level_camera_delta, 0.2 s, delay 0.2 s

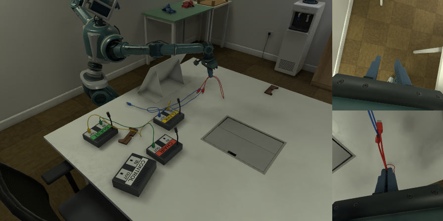R 289 758 1406, 22 97 14, -48 -2 88, 3. L -438 551 2295, 28 91 30, 74 0 -67, 35. Base. Camera 983, 0 60 80, 100 0 0

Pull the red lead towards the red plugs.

R505472507523500456497 B500500500
